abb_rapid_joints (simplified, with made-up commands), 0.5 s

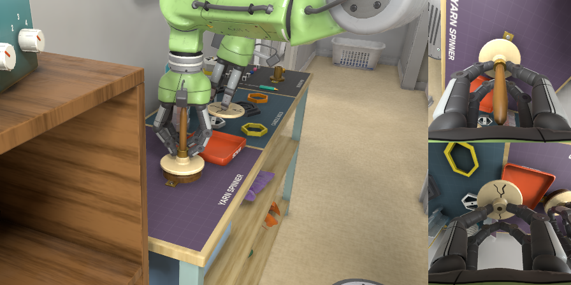R joints -24 -1 29 64 152 91 66, 518 -5 97, 24 9 -97, -36 93 0, 19, tips 18 -17 146, 18 18 146, -18 6 142, -18 -6 142. L joints -6 6 15 65 147 104 6, 494 152 50, 0 0 -100, 85 53 0, 15, tips 19 15 145, 18 -16 145, -18 -5 145, -18 3 146. Torso joints 713. Camera 83 694 386, 48 -76 -43, -83 -56 5
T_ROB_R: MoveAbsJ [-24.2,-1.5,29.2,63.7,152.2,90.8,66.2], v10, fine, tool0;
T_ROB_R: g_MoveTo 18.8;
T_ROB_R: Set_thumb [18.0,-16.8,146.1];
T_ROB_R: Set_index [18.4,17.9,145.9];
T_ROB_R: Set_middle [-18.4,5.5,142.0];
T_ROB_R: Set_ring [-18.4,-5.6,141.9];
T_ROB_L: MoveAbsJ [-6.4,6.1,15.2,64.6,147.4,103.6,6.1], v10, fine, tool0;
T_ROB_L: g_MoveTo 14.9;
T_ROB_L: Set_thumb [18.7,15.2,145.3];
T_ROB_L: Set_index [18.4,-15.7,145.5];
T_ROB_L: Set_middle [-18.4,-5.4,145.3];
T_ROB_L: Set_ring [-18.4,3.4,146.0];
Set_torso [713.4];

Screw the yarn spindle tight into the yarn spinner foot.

T_ROB_R: MoveAbsJ [-24.2,-1.6,29.2,63.8,152.2,90.8,66.2], v10, fine, tool0;
T_ROB_R: g_MoveTo 4.3;
T_ROB_R: Set_thumb [18.4,-1.0,139.5];
T_ROB_R: Set_index [19.4,-6.0,134.9];
T_ROB_R: Set_middle [-18.4,-5.4,136.7];
T_ROB_R: Set_ring [-18.4,4.9,136.7];
T_ROB_L: MoveAbsJ [-6.9,4.5,16.7,65.0,147.3,104.0,-10.5], v20, fine, tool0;
T_ROB_L: g_MoveTo 0.4;
T_ROB_L: Set_thumb [18.4,-17.0,126.2];
T_ROB_L: Set_index [18.4,29.7,113.5];
T_ROB_L: Set_middle [-18.4,37.6,109.3];
T_ROB_L: Set_ring [-18.4,-41.3,107.0];
